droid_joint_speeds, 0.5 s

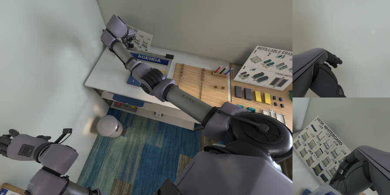R joints 62 2 40 -32 -81 55, 728 -386 350, 1 -4 -100, 53 -85 4, 14, tips 16 33 124, 22 62 125, 5 61 125, -12 43 56, -28 40 51. L joints 9 4 132 149 66 -149, 560 273 397, 65 28 -71, -56 -45 -69, 96, tips 15 12 123, 26 -105 124, 5 -106 125, -16 -106 122, -40 -102 103. Torso joints 579. Base. Camera 202 -42 869, 29 -28 -92, -70 -71 0

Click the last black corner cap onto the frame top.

[-0.05, 0.00, 0.02, -0.01, 0.05, 0.01, 1.00, 0.000, 0.000, 0.000, 0.000, 0.000, 0.000, 0.000, 0.000, 0.000, 0.000, 0.000, 0.000, 0.000, 0.000, 0.000, 0.00, 0.00, 0.00, 0.00, 0.00, 0.00, 0.00, 0.000, 0.000, 0.000, 0.000, 0.000, 0.000, 0.000, 0.000, 0.000, 0.000, 0.000, 0.000, 0.000, 0.000, 0.000, 0.000, 0.000, 0.000, 0.000]
